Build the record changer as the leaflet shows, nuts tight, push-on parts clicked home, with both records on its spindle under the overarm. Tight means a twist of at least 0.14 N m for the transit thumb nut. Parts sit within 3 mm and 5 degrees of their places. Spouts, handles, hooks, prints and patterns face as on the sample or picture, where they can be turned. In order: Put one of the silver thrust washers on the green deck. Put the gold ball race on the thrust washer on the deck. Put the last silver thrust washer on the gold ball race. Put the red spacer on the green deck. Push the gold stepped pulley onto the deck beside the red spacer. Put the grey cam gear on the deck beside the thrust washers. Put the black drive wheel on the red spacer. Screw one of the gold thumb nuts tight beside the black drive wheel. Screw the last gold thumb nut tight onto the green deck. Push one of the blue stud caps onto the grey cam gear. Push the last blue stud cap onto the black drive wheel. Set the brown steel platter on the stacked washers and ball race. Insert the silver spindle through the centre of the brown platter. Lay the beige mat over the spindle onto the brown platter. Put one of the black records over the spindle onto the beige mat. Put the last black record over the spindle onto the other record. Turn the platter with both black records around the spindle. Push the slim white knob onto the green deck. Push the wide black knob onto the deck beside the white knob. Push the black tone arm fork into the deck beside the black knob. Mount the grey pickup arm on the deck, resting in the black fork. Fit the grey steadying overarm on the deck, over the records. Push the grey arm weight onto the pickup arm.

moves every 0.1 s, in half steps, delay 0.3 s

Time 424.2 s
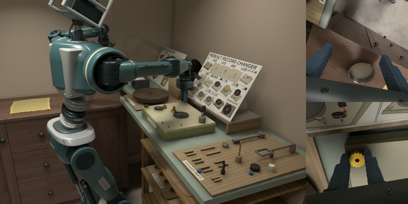C520 R547627605501600501548501412024e521561535 L424583638499600500421499439080e351544646

R497500497501612502500
R497500497500612500500
R497500497501612502500
R497500499501610502500
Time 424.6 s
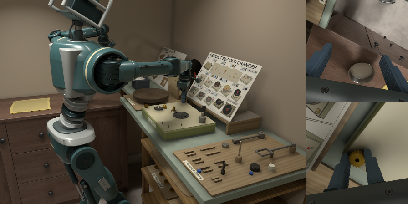C520 R547627605501600501460501408024e521560535 L424583638499600500421499439080e351544646

R497500499499596503500
R497500499498574501500
R497500499500544500500
hold
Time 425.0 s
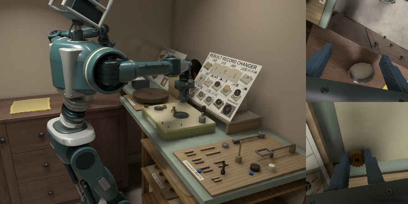C520 R546628605501600501406501465024e521560534 L424583638499600500421499439080e351544646

hold
hold
R497500499500500500510
R497500499500500500509
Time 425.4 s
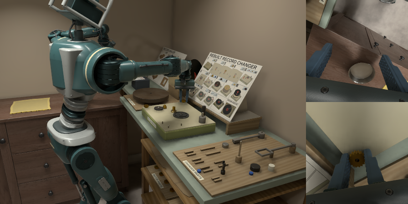C520 R546628605501600501400501500024e521560534 L424583638499600500421499439080e351544646

hold
hold
R502500499500484500500
R500500500500460500500
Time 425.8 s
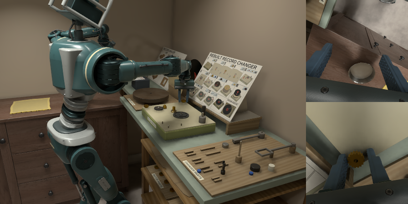C520 R546628604501600501400501501034e521560534 L423583638499600500421499439080e351544646

R501500502500434500500
R499500503498412501500
R501498502500398500500
R500498500500392500500
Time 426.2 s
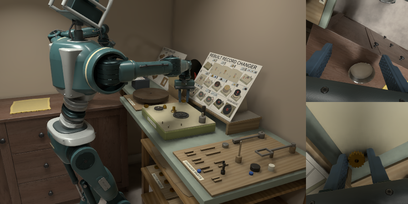C520 R546628604501600501401501488033e522560534 L423583638499600500421499439080e351544646

R502500499500392500500
R500502500500392500500
R500500500500394500500
R500500500500394500500
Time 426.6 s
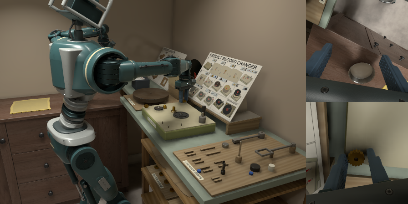C520 R546627605500600501431501427033e521560534 L423583638499600500421499439080e351544646

R500500500500392500500
R498500501500392500500
R500500500500392500500
R500500500500392500500
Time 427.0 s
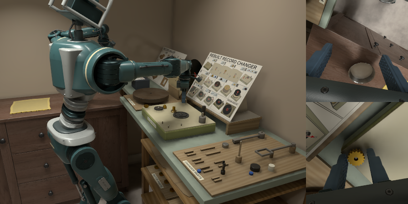C520 R546627605500600501501501400033e521561534 L423583638499600500421499439080e351544646

R500500500500392500500
R500500500500392500500
R500500500500392500500
R500500500500392500500
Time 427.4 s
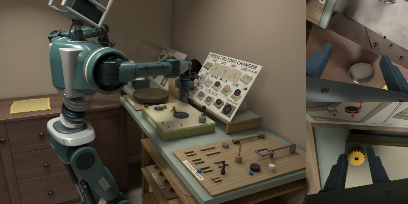C520 R546627605500600501571500429033e521561534 L423583638499600500421499439080e351544646

R500500500500392500500
R500500500500392500500
R500500500500392500500
R500500500500392500500
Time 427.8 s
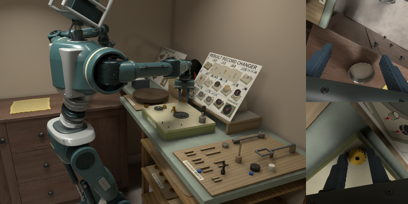C520 R546627605500600500600500499033e521562534 L423583638499600500421499439080e351544646

R500500500500392500500
R500500500500392500500
R500500500500390500500
R500500500500392500500
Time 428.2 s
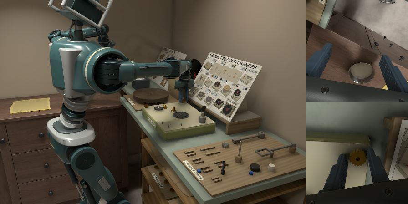C520 R546627605500600500578500562033e521562534 L423583638499600500421499439080e351544646

R500500500500402500500
R500500500500418500500
R500500500500444500495
R500500500500474500500
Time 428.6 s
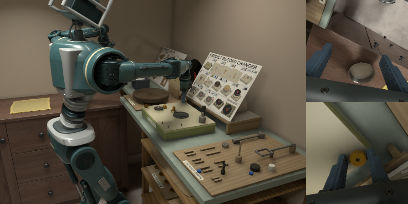C520 R546627605500600501503499600033e521562534 L423583638499600500421499439080e351544646

hold
R500500500500500500495
hold
hold
